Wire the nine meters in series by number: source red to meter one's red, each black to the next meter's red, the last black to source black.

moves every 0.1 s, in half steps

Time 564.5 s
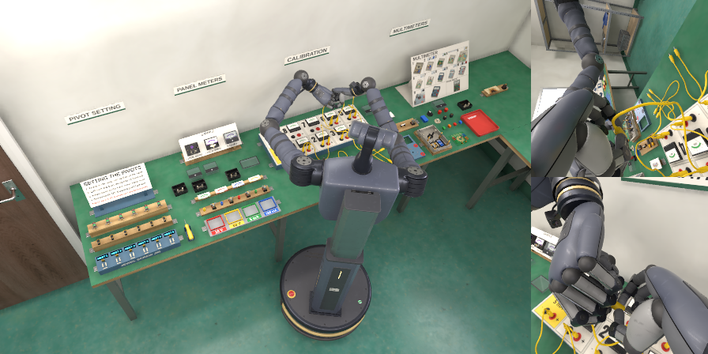C553 R592893655455581463438500578000t518536605i519555607m506545563r490543556l478541551e662887589 L592889653560574532447506585001t517466607i519444609m506456564r490459557l478459552e513875598

Lt503483489i504518486m500499499r500499499
Lt502487493i503515490m500499499r500499499l500499499
Lt501491495i502512492
Lr499499499
hold
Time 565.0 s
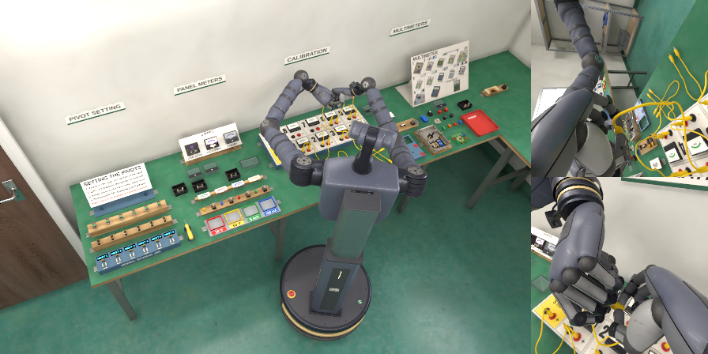C553 R592893654455581464438500578000t518536606i519555607m506545563r490543556l478541551e662887589 L592889653560574532447506585001t518466606i522445609m506454562r490457555l478458550e513875598

hold
Rt501513494i503485489
Rt500503499i501496498
Rt500499500i500501500 Lt503491495i498511492
Rt500498500i499502500
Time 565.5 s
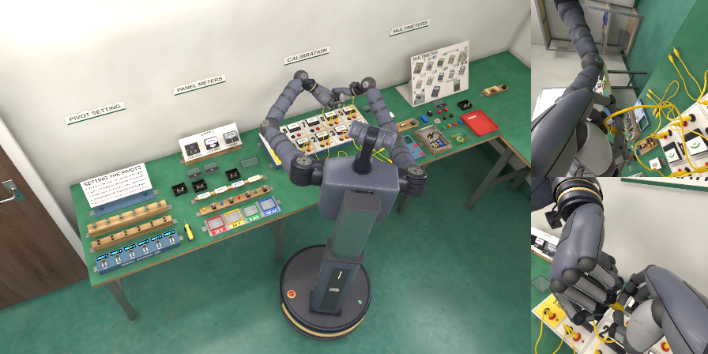C553 R592892655455581464438500578001t518534606i519556608m506545563r490543556l478541551e662887589 L592890653559574532447506585000t518463605i522451605m506454562r489457555l478457550e513876598

Rt500497500i499504500 Lt501490496i499506498
Rt500495500i499507500m500500501r500499501l500500501 Lt500492497m500500501
Rt500491501i499510500m500499505r500498504l500500503 Lt500492497l501501501
Rt500495500i499507500m500500506l500499503 Lt501488494i500510494
Rm500500506r500499507l501498506 Lt502485492i501512492
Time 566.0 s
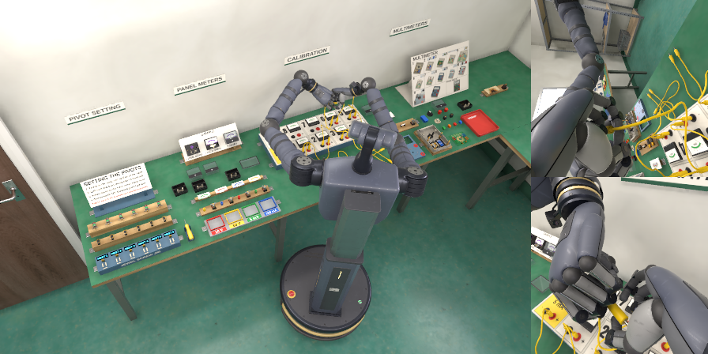C553 R592893654455581464438500578014t518526607i517566608m506544567r490541559l478541553e662887589 L592889653560574531447506585000t518460605i521451606m506454563r489457555l478458551e514875598

Rm500500506r500499505l500499503
Rt500501500m500499505r500500504l500500503 Lt502489495i501510494m500500499l500500499
Rm500499504r500500502l500500502 Lt502489494
Rr500500502l501499503 Lt503487493i503512492
hold
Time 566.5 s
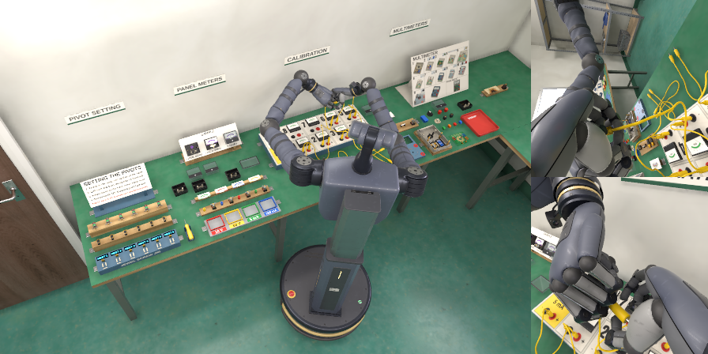C553 R592893654455581464438500578013t518527607i517567608m506543574r490541564l478540558e662887589 L592889653560574531447506585000t517460606i520451607m506454562r489457555l478458550e514875598

Lm500500501l501500501
Rr500500501 Lt503486492i503513491
Lt503486491
Lt503485491i503514490
R504498500504504498500 Lt503484490i503514489
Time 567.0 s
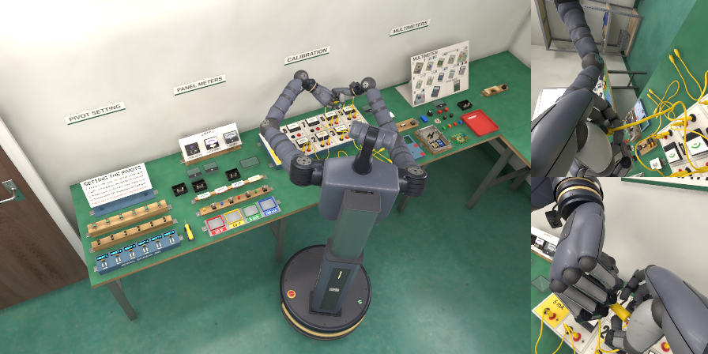C553 R592893654455581464438500578013t518527607i517567608m506543574r490540566l479539560e662887589 L592889653560574531447506585000t517460606i520451607m506455563r489457555l478458551e514875598

R508496498508508494500
R512492496512512488500 Li503515489
R516490496518518484500 Lt503483489i503515488
R516488496522520482500
R514488496522520482500 Lt504482488i504516487
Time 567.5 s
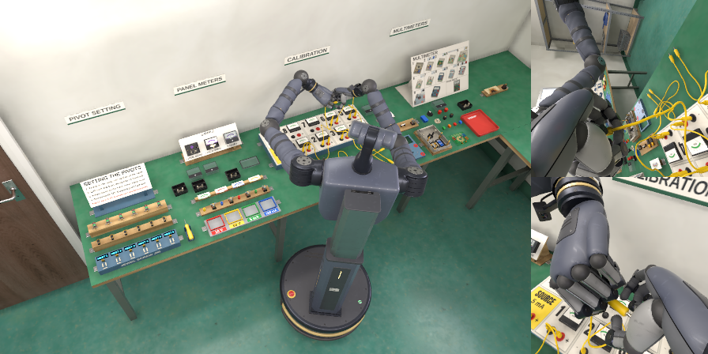C553 R596891655461590481448496585013t518527607i517567608m506543574r490540566l479539560e667890588 L592889653560574531447506585000t517460606i520451607m506454563r489457555l478458551e514875598

R508488496522520482500
R504490496522522482500
R502492494520520480500 Lt504481487i504517486
R502492494520520480500
R502490496522520482500
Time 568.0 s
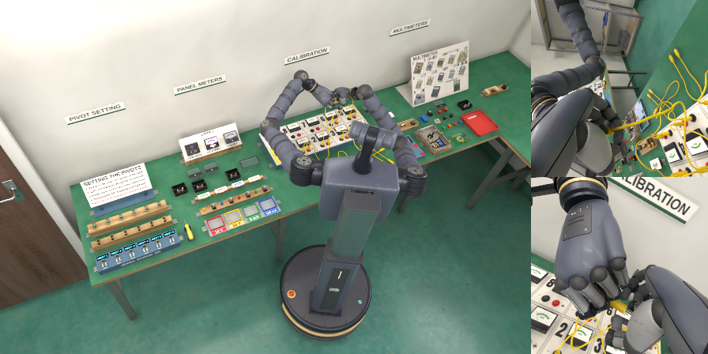C553 R597889654474597503462487592013t518527607i517567608m506543574r490540566l479539560e670890587 L592889653560574531447506585000t517460606i520451607m506454563r489457555l478458551e514875598

R502492496522522482500 Lt504480486i504518485
R502492496522522482500
R500492494520520482500 Li504519484
R500492494518516484500 Lt504479485
R500494496514514486500
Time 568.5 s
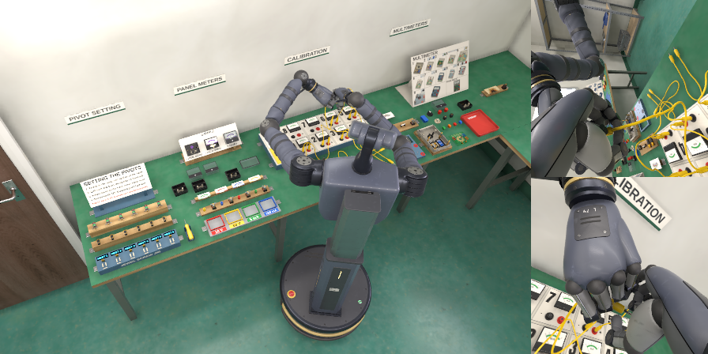C553 R599887654493596525477474594013t518527607i517567608m506543574r490540566l479539560e669889588 L592889653560574531447506585000t517460606i520451607m506454563r489457555l478458551e514875598

R500496498508508492500 Lt505478484i505520483
hold
hold
R500500500500500500500
R500500500
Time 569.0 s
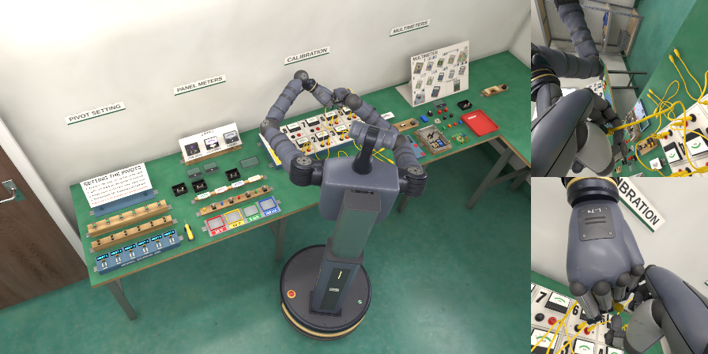C553 R599886654499595531480470593013t518527607i517567608m506543574r490540566l479539560e668889588 L592889653560574531447506585000t517460606i520451607m506454563r489457555l478458551e514875598

hold
hold
R498502500t500502500i500498500
Rt500505500i501495500
hold
Ri501495500
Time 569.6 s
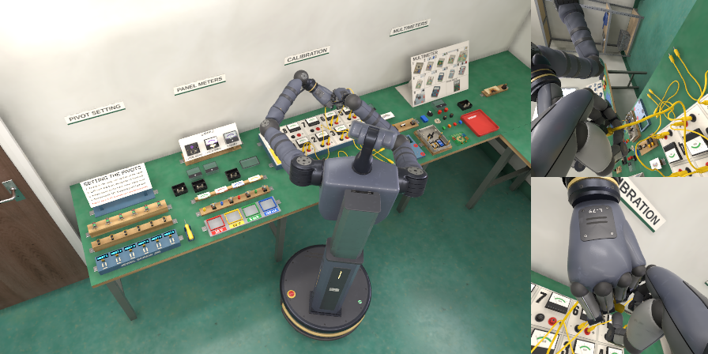C553 R598886654499595531480470593007t518531607i518563608m506543574r490540566l479539560e668889588 L592889653560574531447506585000t517460606i520451608m506454563r489457555l478458551e514875598

Rt500502500i500495500
Ri500495500
Rt500502500i500495500
Rt500503500i501495500
Rt500504500i501495500
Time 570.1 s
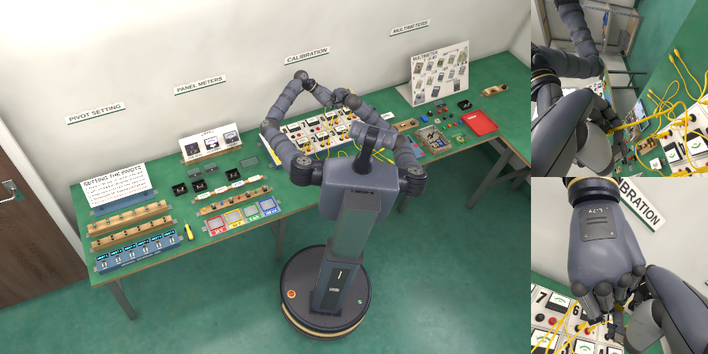C553 R598886654499595531480470593001t518534607i519557609m506543574r490540566l479539560e668889588 L592889653560574531447506585000t517460606i520451608m506454563r489457555l478458551e514875598

Rt500504497i501495497m500500499r500500499l500500499
Rt502513492i503488491m500500497r500500497l500500498
Rt503520486i504482485l501500497
Rt503521486i505481485m500500497r500500497
Rt503522486i505480485m500500497r500500497l501501497
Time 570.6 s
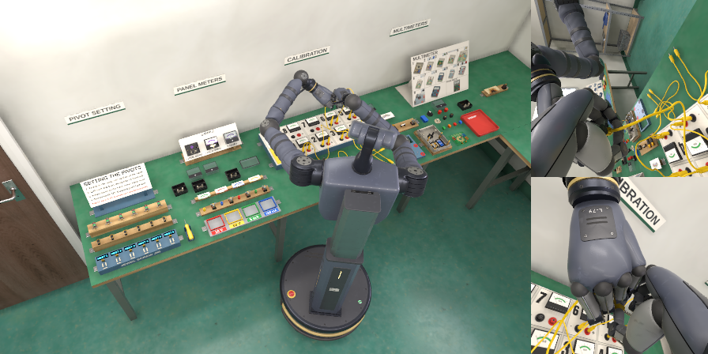C553 R598886654499595531480470593000t518536605i519556607m506543571r491540563l479539557e668889588 L592889653560574531447506585000t517460606i520451608m506454563r489457555l478458551e514875598

Rt502521488m500500497
Rm500500497r499500497l500500498
Rm500500497r499500497l500500498
hold
Rm500500497r500501497l500501498
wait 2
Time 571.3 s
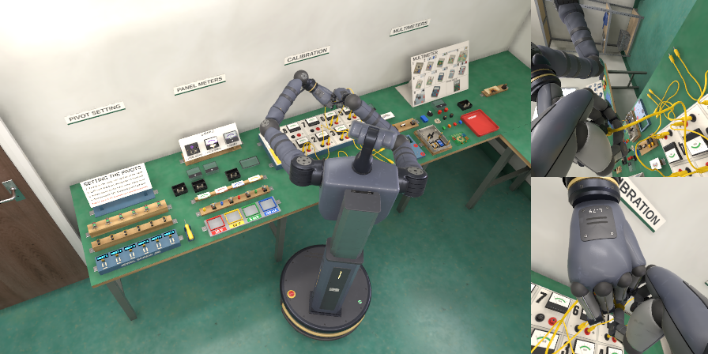C553 R598886654499595531480470593000t518536606i519556608m507544565r490541557l479540552e668889588 L592889653560574531447506585000t517460606i520451608m506454563r489457555l478458551e514875598

Ri505479484m500501498r500501499l500501499
hold
hold
Rr500501499l500501499
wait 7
Lt504480486i504517485m500501501r500500501l500500501
Lt502492495i501505493m500501504l500500503
Lt501506499i499489499m500501508r501502506l501502506
Lt501512502i498484501m500501509r501503509l501502507
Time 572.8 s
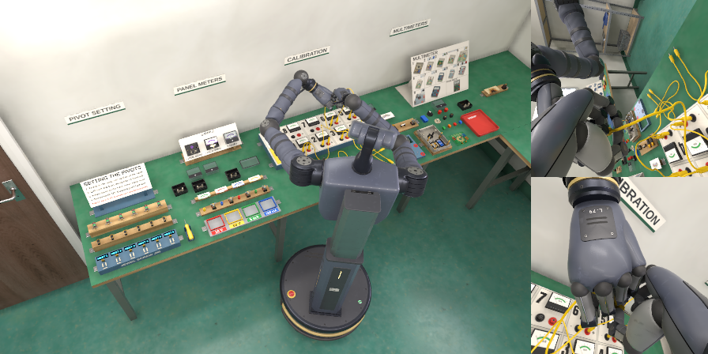C553 R598886654499595531480470593000t518536606i519556608m507545563r490542556l478542551e668889588 L592889653560574531447506585000t517461605i521446606m506456568r490458559l478460555e514875598

Lt501515503m500501508l501502505
Lt500510502i497492501
Lt500503499r500500502l500500501
Ll500500501
L498498498t500499499
L494492496
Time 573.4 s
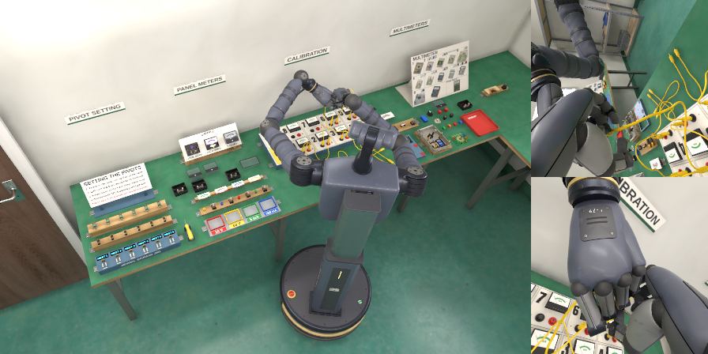C553 R598886654499595531480470593000t518536606i519556608m507545563r490542556l478542551e668889588 L592889653560574531447506585011t518472606i517435608m506457575r490460566l479461559e513875598

L490486494
R500500498498498502500 L484478492
R498502498492494506500 L480474490
R498502500488488512500 L482474488
R496504502484482516500 L488480490500498500500
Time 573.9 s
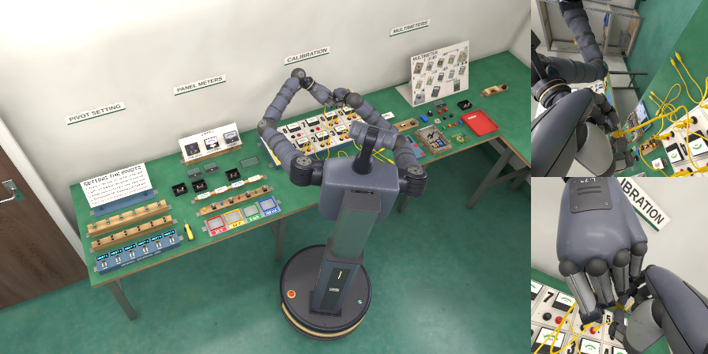C553 R598887654493596526477473594000t518536606i519556608m507545563r490542556l478542551e669889588 L588884651560574532447506585011t518472606i517435608m506457575r490460566l479461559e510874597

R498506502480480518500 L494486494
R496508502476478518500 L500492496502498502500
R496508500476478518500 L504494498502496502500
R494508500478478520500 L504496498502496502500
R494508500478478520500 L504496498502496500500
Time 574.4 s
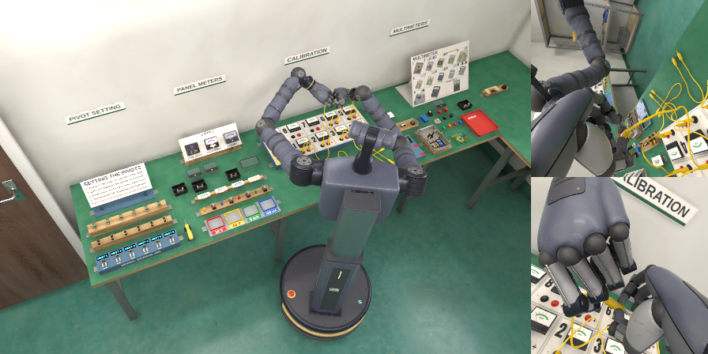C553 R596889653476597505463486592000t518536606i519556608m507545563r490542556l478542551e669891587 L587882650558574534445505583011t518472606i517435608m506457575r490460566l479461559e508873596

R494508502478478520500t502520488i505479483r499501500 L506496498502496500500
R494508502478478520500 L506498498502496500500
R494508502478478520500 L506498498502496502500
R494508502478478520500 L504498498502496502500
R494506500480480518500 L504496498502496500500
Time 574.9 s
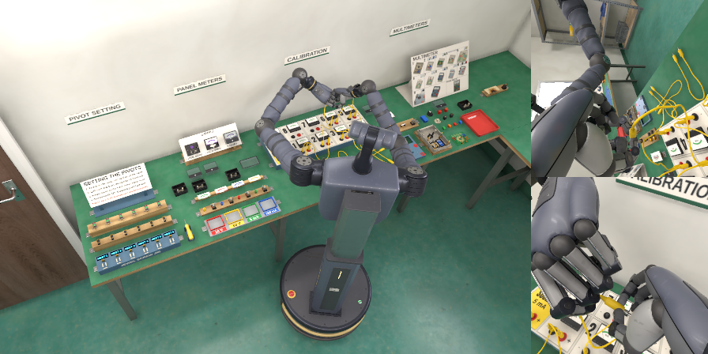C553 R594891653460589479447496584000t518536606i519556608m507545563r489543556l478542551e666890588 L589881650556574537442503581011t518472606i517435608m506457575r490460566l479461559e508873595

R494506500482484514500 L504496498502496500500
R496504500488488510500 L504496498
R498502500 L504498498
R502500500498498502500 L504498498500498500500
R502500500
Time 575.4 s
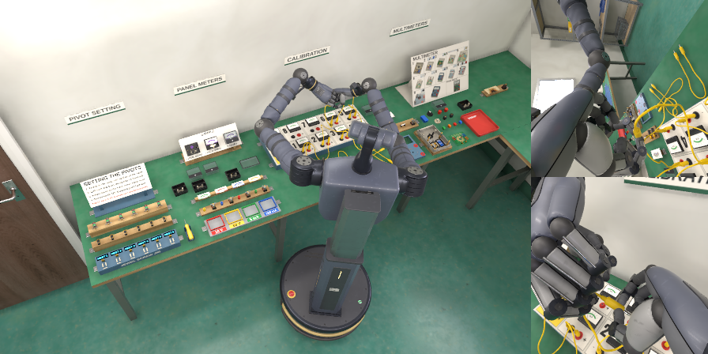C553 R593892652455582464437500578000t518536606i519556608m507545563r489543556l478542551e663889589 L590880650555574540440502580011t518472606i517435608m506457575r490460566l479461559e507873595

R500500500
hold
hold
L500500500
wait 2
L504506502500502500500
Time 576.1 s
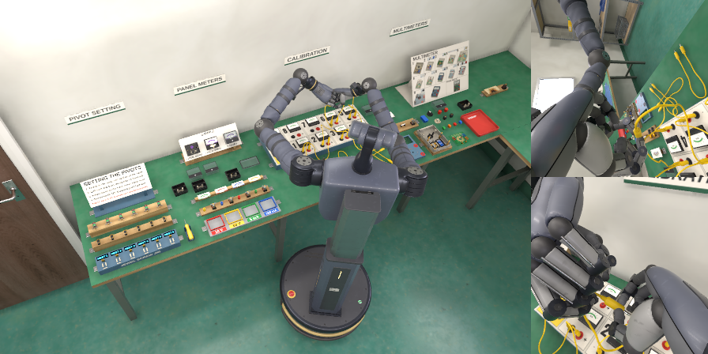C553 R593892652455582464437500578000t518536606i519556608m507545563r489543556l478542551e663889589 L590880650555574540439502580011t518472606i517435608m506457575r490460566l479461559e507873595

L508514502500504500500
L512524504500504498500
L512528506500506496500
L508526504
L506522502
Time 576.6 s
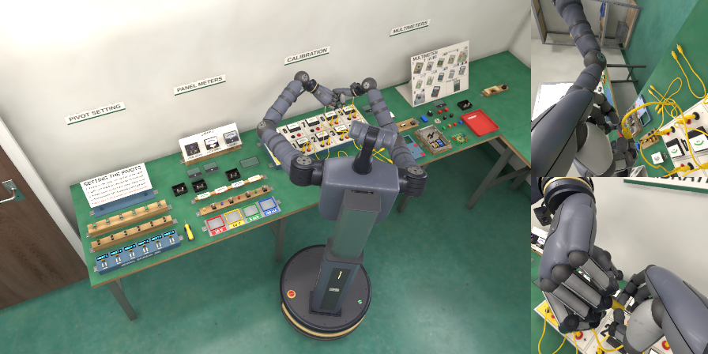C553 R593892652455582464437500578000t518536606i519556608m507545563r489543556l478542551e663889589 L592886651558573537443503582011t518472606i517435608m506457575r490460566l479461559e510876596

L502516500e496500498
L500512498
hold
Rt502519489
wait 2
L500498502
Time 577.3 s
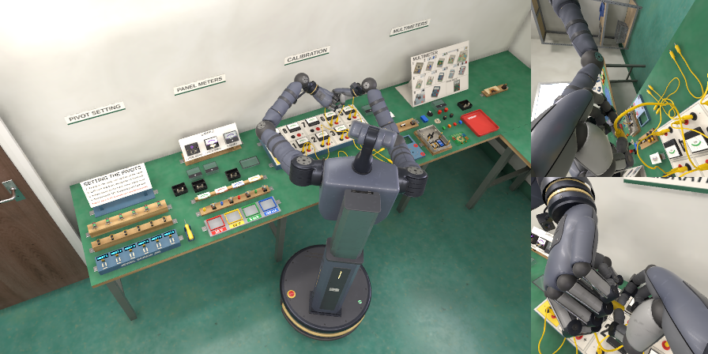C553 R593892652455582464437500578000t518536606i519555608m507545563r489543556l478542551e663889589 L593889651558573538443503582011t518472606i517435608m506457575r490460566l479461559e509876595

L500498504t500496500i501504500
Lt500495500i501505500
L500500500500502500500
Li500505500
Lt500503500i500505500
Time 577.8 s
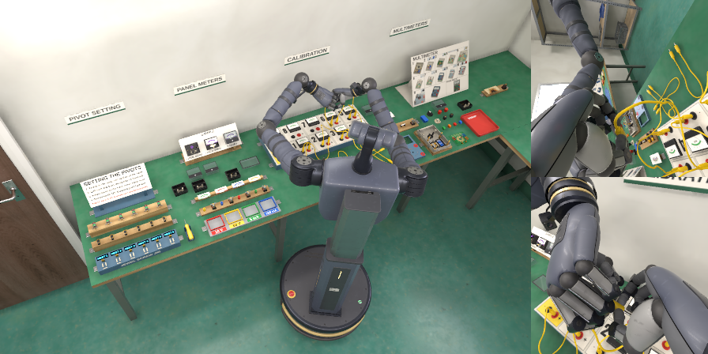C553 R593892652455582464437500578000t518536606i519555608m507545563r489543556l478542551e663889589 L592889651558573537444503582004t518468606i518440608m506457575r490460566l479461559e510876596

Li500505500
Li501505500
Li501505500
Lt500497499i500502498m500500499
Lt501490496i502508494m500500497r500499498l500500498
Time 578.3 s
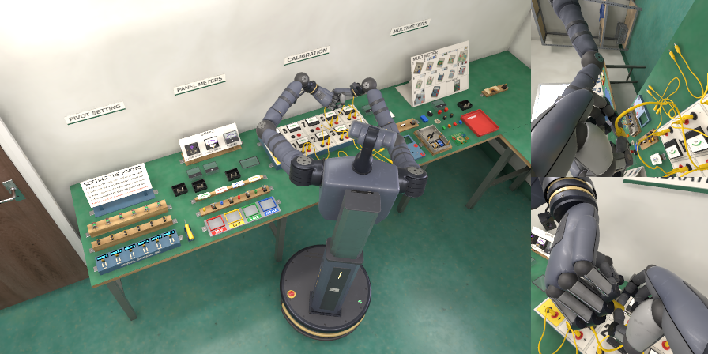C553 R593892653455582464438500578000t518536606i519555608m507545563r489543556l478542551e663889589 L593889651558573537444503583004t518470606i519445608m506457574r490460566l479461559e510876596

Lt502482491i503514489r500500497
Lt503479488i504518486m500500497l501500497
Ri505479482 Li503519485m500500497r500500497
Lt502479487i504522484m500500497r500500497l501499498
Li505522484m500500497l501499498
